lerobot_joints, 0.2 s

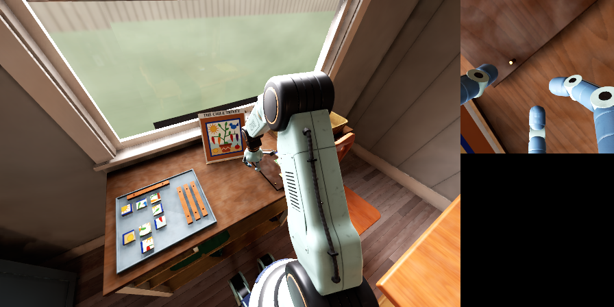R joints 18 32 103 -13 33 -118, 453 -200 69, 1 -18 -98, -36 92 -17, 50, tips 0 -52 146, 20 11 146, -20 12 147. Torso joints 248. Base. Camera 45 172 717, 61 -33 -72, -48 -88 0
{"j1.pos": 17.8, "j2.pos": 31.8, "j3.pos": 103.2, "j4.pos": -13.2, "j5.pos": 33.4, "j6.pos": -117.9, "grip.pos": 35, "thumb_x.pos": 0.0, "thumb_y.pos": -52.4, "thumb_z.pos": 146.3, "index_x.pos": 20.0, "index_y.pos": 11.2, "index_z.pos": 146.3, "middle_x.pos": -19.7, "middle_y.pos": 11.7, "middle_z.pos": 146.9, "t1.pos": 248.3, "forward.pos": 0.0, "left.pos": 0.0, "turn_left.pos": 0.0}

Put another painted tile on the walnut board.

{"j1.pos": 11.2, "j2.pos": 30.8, "j3.pos": 104.5, "j4.pos": -12.0, "j5.pos": 34.2, "j6.pos": -121.0, "grip.pos": 35, "thumb_x.pos": 0.0, "thumb_y.pos": -52.4, "thumb_z.pos": 146.3, "index_x.pos": 20.2, "index_y.pos": 11.2, "index_z.pos": 146.5, "middle_x.pos": -20.2, "middle_y.pos": 11.1, "middle_z.pos": 146.2, "t1.pos": 248.3, "forward.pos": 0.0, "left.pos": 0.0, "turn_left.pos": 0.0}
